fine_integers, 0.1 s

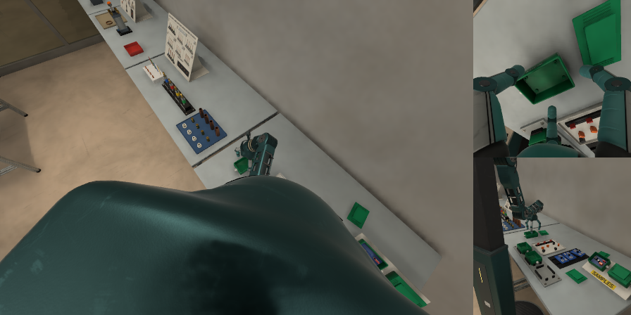R 447 127 64, -1 0 -100, -2 -100 0, 101, tips 0 -59 152, 51 29 152, -51 29 152. Base. Camera 86 26 859, 39 19 -90, 43 -90 0
44735,12749,6370,-31403,236,95,10087,0,-5908,15237,5075,2930,15245,-5069,2926,15245,0,0,0

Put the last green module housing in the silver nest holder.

44072,13078,4485,-31405,232,87,10143,0,-5923,15236,5110,2935,15244,-5095,2926,15243,9,0,-5
